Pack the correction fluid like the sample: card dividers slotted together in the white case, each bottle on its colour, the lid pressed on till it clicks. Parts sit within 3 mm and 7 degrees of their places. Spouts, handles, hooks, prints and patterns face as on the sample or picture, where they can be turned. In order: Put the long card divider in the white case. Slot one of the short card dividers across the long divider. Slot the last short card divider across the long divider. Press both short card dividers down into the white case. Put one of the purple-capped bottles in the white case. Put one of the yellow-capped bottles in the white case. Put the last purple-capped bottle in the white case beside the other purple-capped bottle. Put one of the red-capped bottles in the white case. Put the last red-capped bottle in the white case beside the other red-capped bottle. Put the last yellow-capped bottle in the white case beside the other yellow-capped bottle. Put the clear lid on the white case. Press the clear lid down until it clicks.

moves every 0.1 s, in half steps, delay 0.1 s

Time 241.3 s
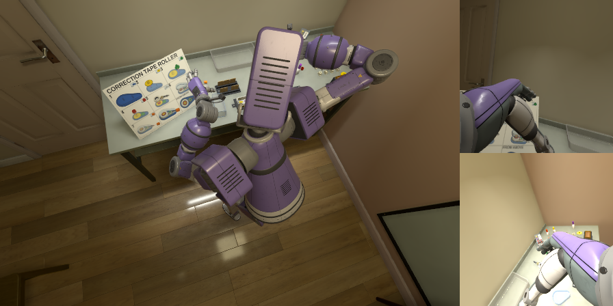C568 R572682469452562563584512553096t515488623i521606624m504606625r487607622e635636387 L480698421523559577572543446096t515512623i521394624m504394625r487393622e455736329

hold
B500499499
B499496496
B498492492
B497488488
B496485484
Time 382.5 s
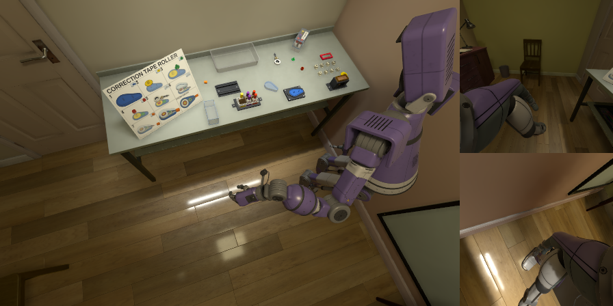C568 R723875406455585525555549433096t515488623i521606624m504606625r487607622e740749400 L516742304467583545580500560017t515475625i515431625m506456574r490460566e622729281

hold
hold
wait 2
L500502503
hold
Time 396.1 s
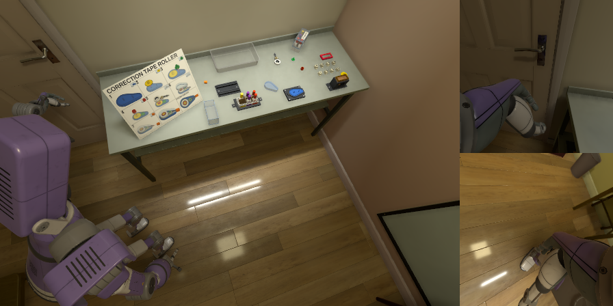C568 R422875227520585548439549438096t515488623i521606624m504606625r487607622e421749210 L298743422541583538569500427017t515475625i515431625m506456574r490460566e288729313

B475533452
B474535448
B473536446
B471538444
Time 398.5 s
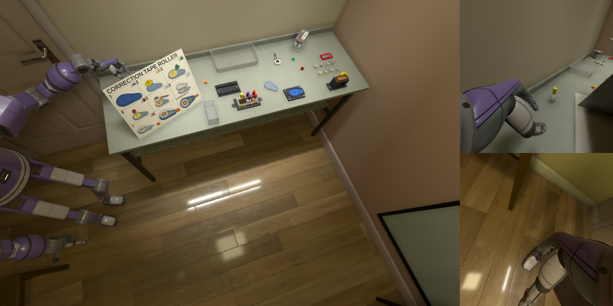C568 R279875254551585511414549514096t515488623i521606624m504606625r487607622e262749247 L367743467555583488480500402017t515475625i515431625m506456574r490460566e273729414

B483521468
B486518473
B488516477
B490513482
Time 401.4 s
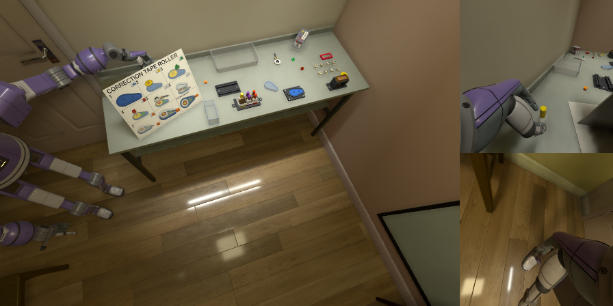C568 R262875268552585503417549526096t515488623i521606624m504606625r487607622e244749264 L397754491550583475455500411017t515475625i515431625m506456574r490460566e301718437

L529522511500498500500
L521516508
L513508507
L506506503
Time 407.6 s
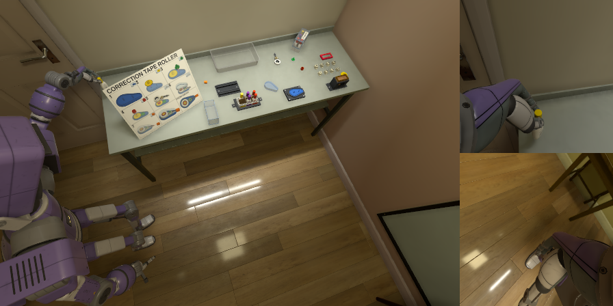C568 R387875222535585538422549461096t515488623i521606624m504606625r487607622e382749207 L332743458552583520536500407003t515465624i516437626m506456569r490459561e291725355

B543464559
B542466556
B540467554
B538469551
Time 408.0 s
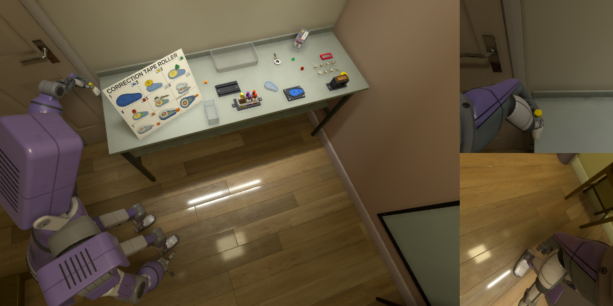C568 R422875226527585544431549447096t515488623i521606624m504606625r487607622e415749209 L322742447547583530553500415003t515465624i516437626m506456569r490459561e300725340

B535471547
B533472544
B530474541
B528476539
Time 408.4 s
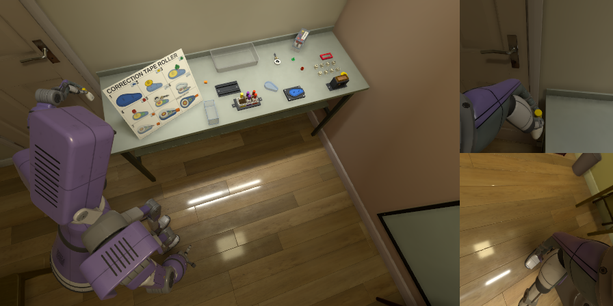C568 R446875234520585548439549438096t515488623i521606624m504606625r487607622e442749216 L316743438542583536565500424003t515465624i516437626m506456569r490459561e310725329

B525479534
B523481531
B520483526
B516486522
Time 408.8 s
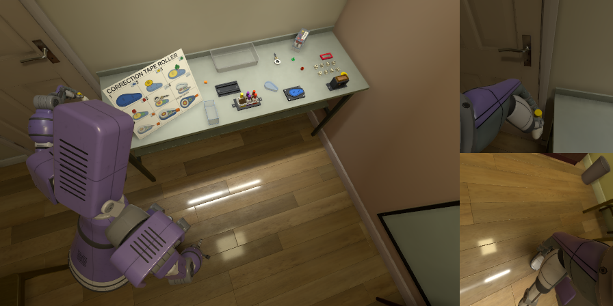C568 R463875242515585550446549432096t515488623i521606624m504606625r487607622e461749223 L313743431538583541572500431003t515465624i516437626m506456569r490459561e318725322

B512489517
B509492513
B506495509
hold
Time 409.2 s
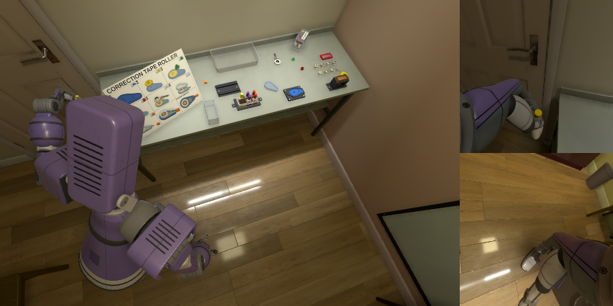C568 R471875246513585550450549429096t515488623i521606624m504606625r487607622e471749228 L311743427536583543576500435003t515465624i516437626m506456569r490459561e322725319

hold
hold
hold
hold
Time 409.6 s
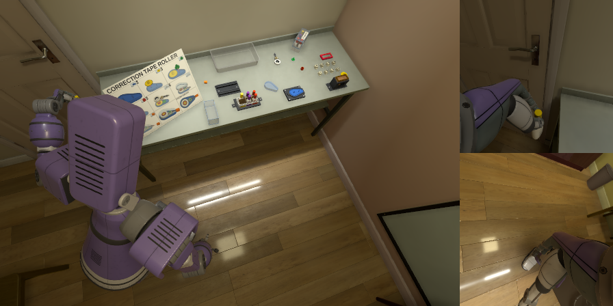C568 R473875247512585551450549429096t515488623i521606624m504606625r487607622e472749229 L311743427536583543577500436003t515465624i516437626m506456569r490459561e322725318

hold
hold
B500499501
B501497502
B501495503
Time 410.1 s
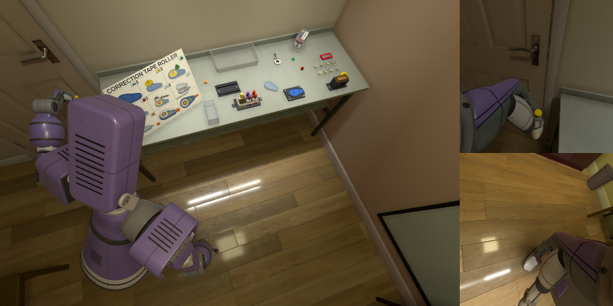C568 R473875247512585551450549428096t515488623i521606624m504606625r487607622e472749229 L311743427536583543577500436003t515465624i516437626m506456569r490459561e322725318

B502494504
B502493505
B503492505
B503491506
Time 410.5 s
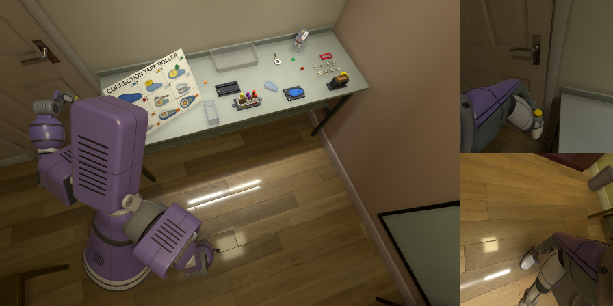C568 R475875247511585551451549428096t515488623i521606624m504606625r487607622e475749228 L311743425535583543577500437003t515465624i516437626m506456569r490459561e324725316

B503489507
B504487508
B504486509
B504486510
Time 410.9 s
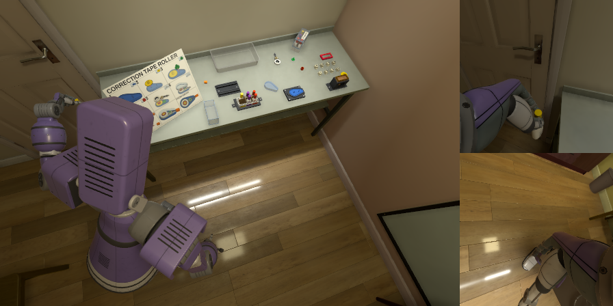C568 R480875247511585551452549427096t515488623i521606624m504606625r487607622e480749228 L312743422535583544578500438003t515465624i516437626m506456569r490459561e328725313

B505484511
B506483511
B506482512
B506480513
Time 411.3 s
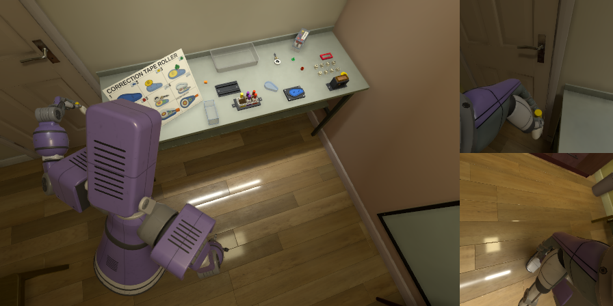C568 R488875247509585551455549426096t515488623i521606624m504606625r487607622e488749228 L314743416533583545580500441003t515465624i516437626m506456569r490459561e333725308

B506479514
B507478515
B507477515
B507476516
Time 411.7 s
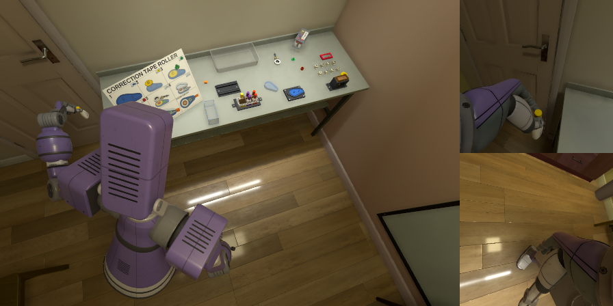C568 R497875247507585552458549424096t515488623i521606624m504606625r487607622e498749229 L317743409531583547583500444003t515465624i516437626m506456569r490459561e340725302

B508475517
B509473518
B509472518
B509472518
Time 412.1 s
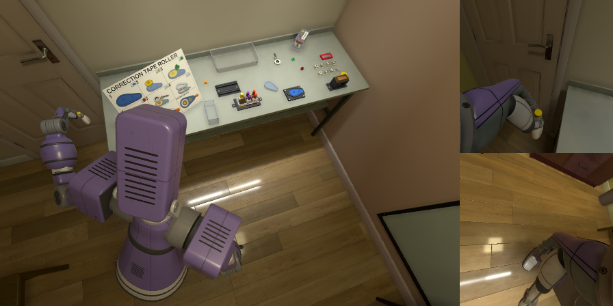C568 R507875248505585552461549422096t515488623i521606624m504606625r487607622e510749230 L320743402529583548585500448003t515465624i516437626m506456569r490459561e349725295

B509471519
B509469521
B510469521
B510468521
